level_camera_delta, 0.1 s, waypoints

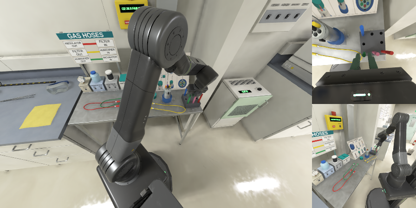R 243 522 500, -4 94 34, 99 0 11, 23. Base. Camera 664, 0 78 63, 100 0 0

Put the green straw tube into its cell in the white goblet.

R500499500499501500477 B500500500
